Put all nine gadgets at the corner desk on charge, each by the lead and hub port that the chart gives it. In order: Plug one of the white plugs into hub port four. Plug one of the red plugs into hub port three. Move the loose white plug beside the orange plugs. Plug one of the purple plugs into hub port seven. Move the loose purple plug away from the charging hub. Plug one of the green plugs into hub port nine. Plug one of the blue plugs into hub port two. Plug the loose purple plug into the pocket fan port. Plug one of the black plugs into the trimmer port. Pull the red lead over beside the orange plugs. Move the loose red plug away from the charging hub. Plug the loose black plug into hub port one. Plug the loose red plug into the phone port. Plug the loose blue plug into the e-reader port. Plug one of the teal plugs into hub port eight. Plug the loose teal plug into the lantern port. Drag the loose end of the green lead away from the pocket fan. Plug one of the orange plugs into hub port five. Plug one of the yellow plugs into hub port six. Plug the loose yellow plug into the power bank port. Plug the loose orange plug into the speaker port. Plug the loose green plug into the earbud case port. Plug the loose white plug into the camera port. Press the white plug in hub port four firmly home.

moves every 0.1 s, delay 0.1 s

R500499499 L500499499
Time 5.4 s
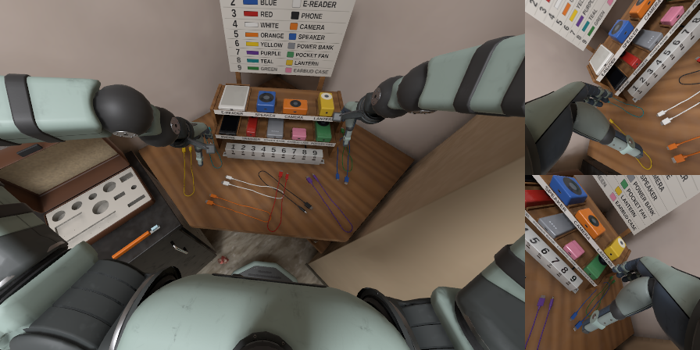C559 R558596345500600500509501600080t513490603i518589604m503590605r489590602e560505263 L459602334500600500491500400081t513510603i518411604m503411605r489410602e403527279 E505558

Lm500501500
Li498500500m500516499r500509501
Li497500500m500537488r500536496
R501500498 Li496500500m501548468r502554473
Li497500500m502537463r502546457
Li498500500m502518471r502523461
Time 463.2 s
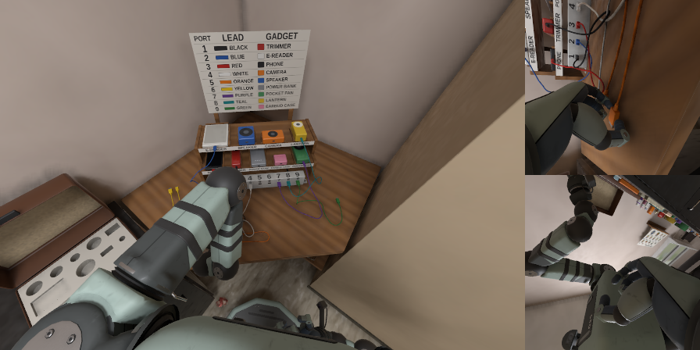C551 R517633252480409536403514480014t515521591i514558592m506536562r491534555e603627208 L446679310455589506488500401012t514477591i514443592m506463562r492467555e480583308 E509550

hold
Lt500499500
Lt500499500
Lt500498500
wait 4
Lt500499500
hold
Lt500502499i500502499
Lt500501499i500503499m500500498r500499498
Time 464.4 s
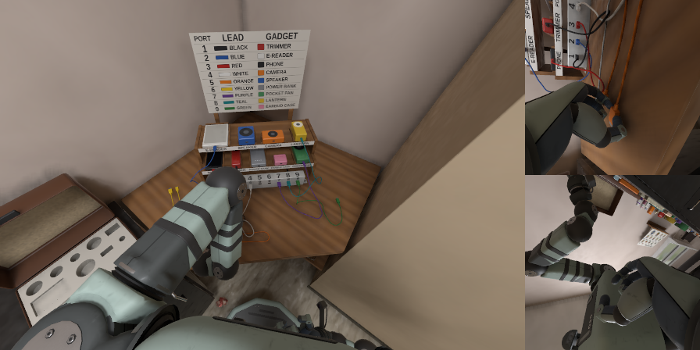C551 R517633252480409536403514480014t515521591i514558592m506536562r491534555e603627208 L446679310455589506488500401006t514472591i514442591m506463562r492467555e479583308 E509550

Lm500500497r500500498
Lr500500497
Lt500500501i500502501m500500502r500500502
Lt500498501i500504501
hold
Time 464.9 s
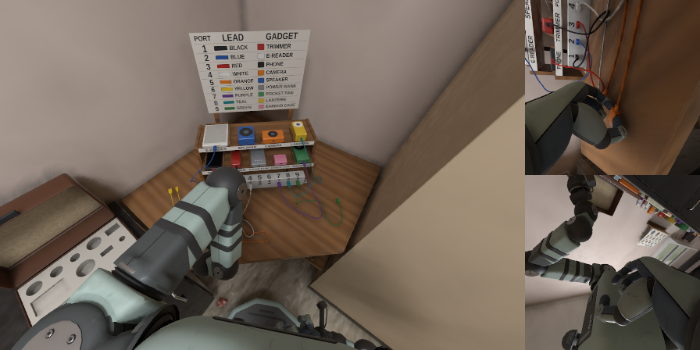C551 R517633252480409536403514480014t515521591i514558592m506536562r491534555e603627208 L446679310455589506488500401006t514473590i515445591m506464561r492466554e479583308 E509550

L499499499t500502500i500501500
L499494499t501498498i501504498m500500499r500500499
L499488499t502491495i502509495m500500497r500500497
L499478499t502489494i502509495
L500471500500501500500t501494497i501504498m500500497
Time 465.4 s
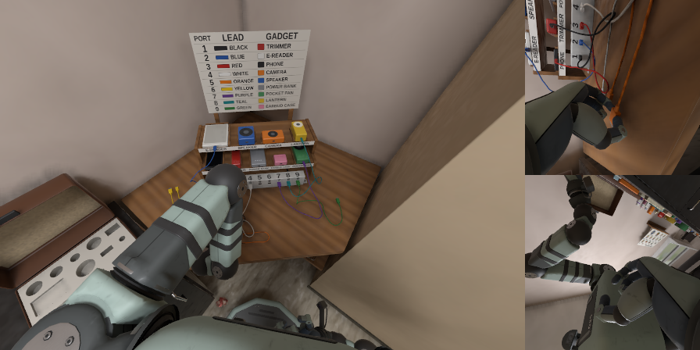C551 R517633252480409536403514480014t515521591i514558592m506536562r491534555e603627208 L446676310455589505489500401005t515473590i515448591m506463561r492466554e480581308 E509550

L506471506500507500500t501493497i501506498m500500497r500500498
L512476512500514500500r500500498
L516476516500519499500m500500497r500500498e481461505
L519475518499521499500e465452505
L521476518499521499500m500500497r500500498e454447502
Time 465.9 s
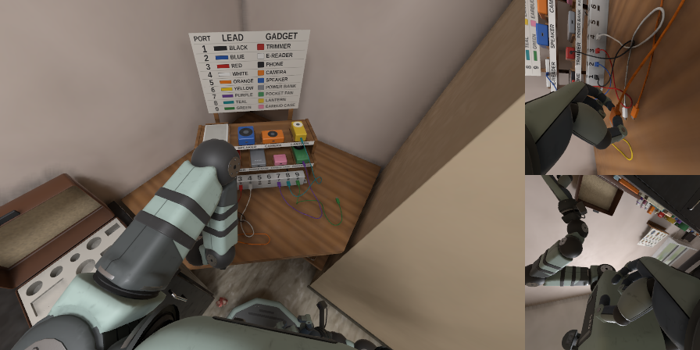C551 R517633252480409536403514480014t515521591i514558592m506536562r491534555e602627208 L452661316457589515468500405004t515472590i516448591m506463557r492466551e477564309 E509550

L521479516500520500500t501492496e453448498
L522480514500520500500t501491495i501508496m500500498r500500498e453454492
L525482514500520499500t501489494i501510495m500499498r500499498e456461489
L527483515500521499500t501488494i501511494e455471489
L529485517500523499500t501486493i502513493e455483492
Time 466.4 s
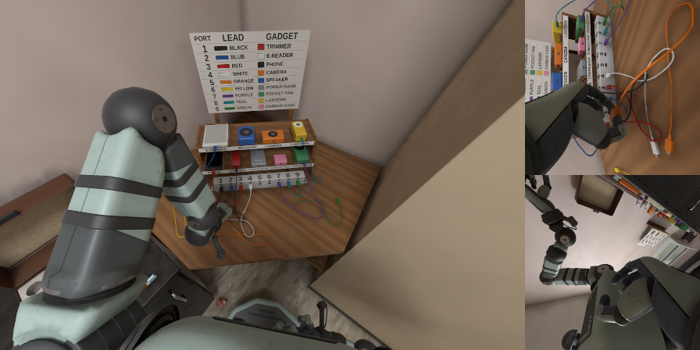C551 R517633252480409536403514480014t515521591i514558592m506536562r491534555e603627208 L464650326465589529437501423005t515472590i515448591m506463553r492465548e455540307 E509550

L531489520499524499500t502485491i503514492r500499499e462494495
L532496522499524499500
L532503523500525500500
L531509524501525500500
L530512525500524499500
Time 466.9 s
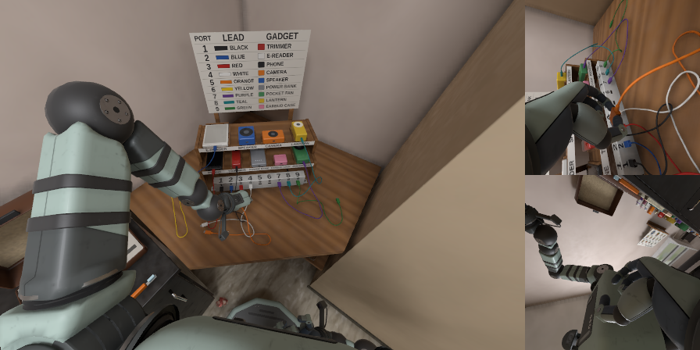C551 R517633252480409536403514480014t515521591i514558592m506536562r491534555e603627208 L481648338480589541410500456005t515472590i515448591m506462553r492464547e441537305 E509550

L530516526500521499500
L530519528500517500500
L529522531500512500500
L528523532500508500500
L523521527500505500500
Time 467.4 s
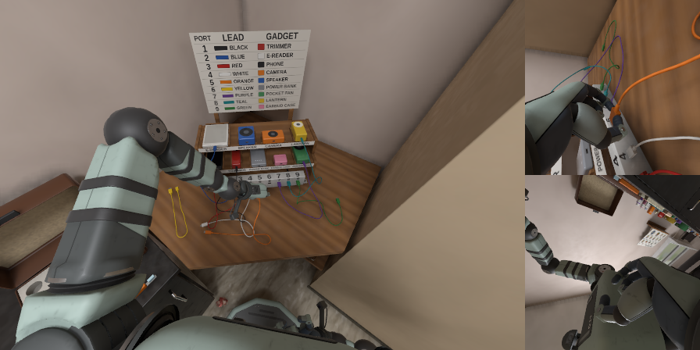C551 R517633252480409536403514480014t515521591i514558592m506536562r491534555e603627208 L497658354494589544401500486005t515472590i515448591m506462553r492464547e446550311 E509550

L517515520501503500500
L509507510
L502502502t500489494i502510495
Lt500494497i501506497
hold
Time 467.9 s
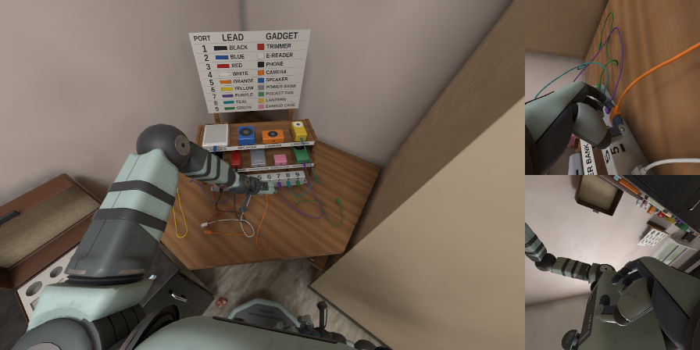C551 R517633252480409536403514480014t515521591i514558592m506536562r491534555e603627208 L504663361495589545401500490005t515472590i515448591m506462553r492464547e453560314 E509550

hold
L493506508501502499500
L488513516502503499500
L485517520502503499500
L486515519502503500500
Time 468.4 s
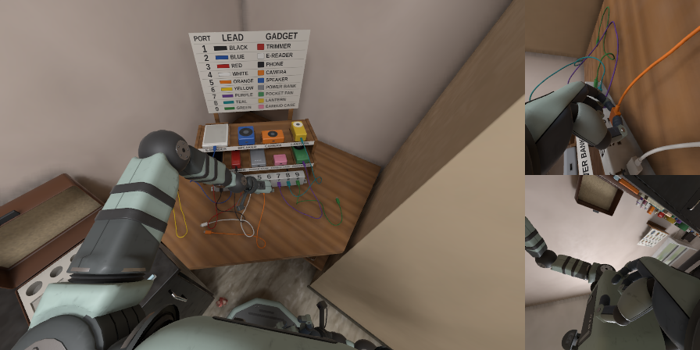C551 R517633252480409536403514480014t515521591i514558592m506536562r491534555e603627208 L501667365497588547400501492005t515472590i515448591m506462553r492464547e451564315 E509550

L490509514502502500500
L496502509
hold
hold
L500499500
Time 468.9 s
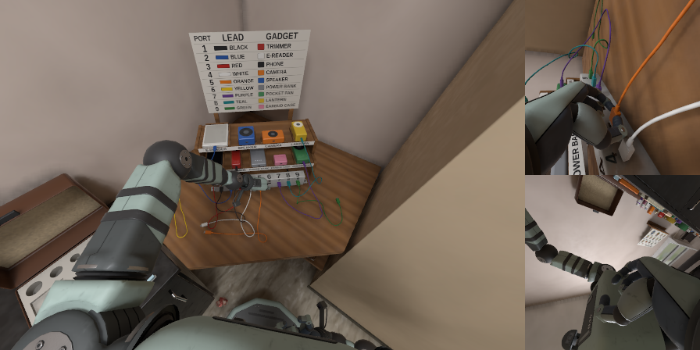C551 R517633252480409536403514480014t515521591i514558592m506536562r491534555e603627208 L497670371498587548400501495005t515472590i515448591m506462553r492464547e450571316 E509550

hold
Lt500492496i501507497
L500499499500501500500t501489494i502510495
L500498499499502500500
Lt501488494i502511494
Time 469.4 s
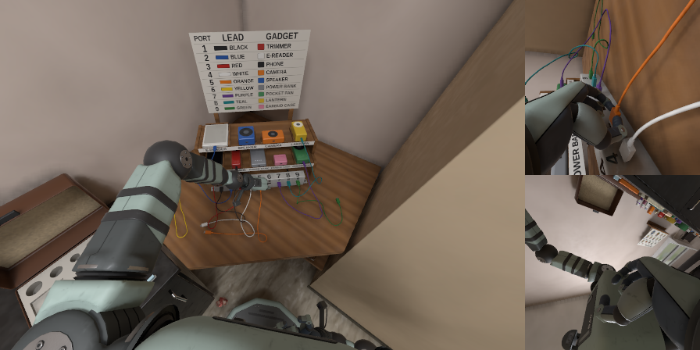C551 R517633252480409536403514480014t515521591i514558592m506536562r491534555e603627208 L498670371499588548400501495005t515472590i515448591m506462553r492464547e450571315 E509550

L499499500500501500500
hold
L499500501
hold
L500499502
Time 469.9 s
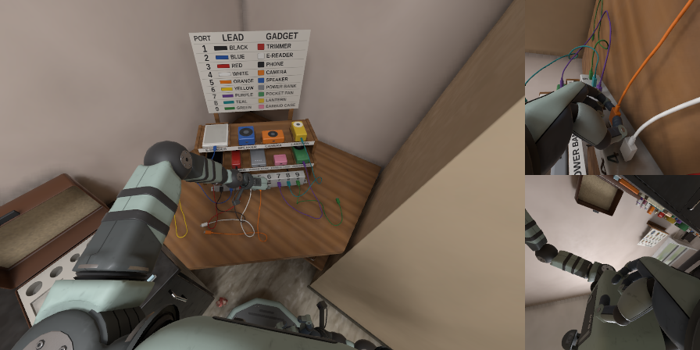C551 R517633252480409536403514480014t515521591i514558592m506536562r491534555e603627208 L498670372499588548400501497005t514472590i515448591m506462553r492464547e450571316 E509550

L500499502
L500500503
L499500503500501500500t501485492i502513493
L499499504t501483491i503515492
L499499503500501500500t502481489i504517490
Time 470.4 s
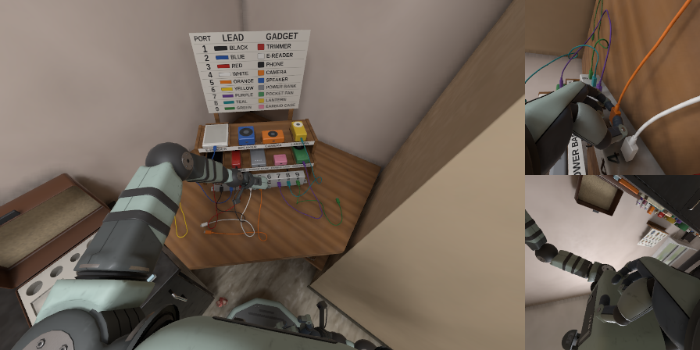C551 R517633252480409536403514480014t515521591i514558592m506536562r491534555e603627208 L498670373500588547400501498005t515472590i515448591m506462553r492464547e450572316 E509550

Lt502478487i504519488
L499499502t502476485i505521486
L499499502501500500500t502476483i505522484
hold
hold
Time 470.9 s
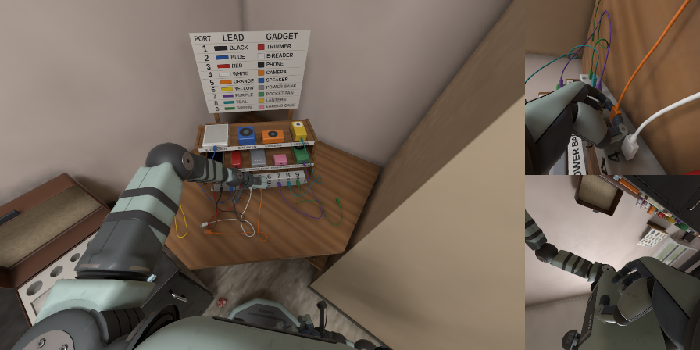C551 R517633252480409536403514480014t515521591i514558592m506536562r491534555e603627208 L498670373500588548400501498004t516472591i515448591m506462553r492464547e450572316 E509550

hold
hold
hold
L500499503500500501500
L500499505500500502500
L500499507501500502500
